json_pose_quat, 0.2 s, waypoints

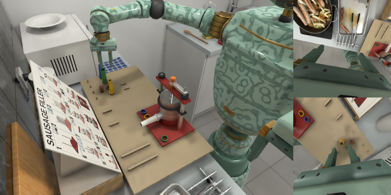R 537 -436 241, 8 16 -98, 89 -45 0, 35. L 477 324 413, 0 0 -100, 0 -100 0, 110. Base. Camera 741 335 730, -35 -65 -67, -88 48 -1
{"right": {"position": [0.537, -0.436, 0.241], "rotation": [0.048, -0.848, -0.522, -0.075], "gripper": 0.035}, "left": {"position": [0.477, 0.324, 0.413], "rotation": [0.000, 1.000, 0.000, 0.000], "gripper": 0.110}, "base": [0.000, 0.000, 0.000]}

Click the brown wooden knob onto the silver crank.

{"right": {"position": [0.558, -0.467, 0.191], "rotation": [0.047, -0.856, -0.507, -0.087]}, "left": {"position": [0.477, 0.324, 0.412]}}
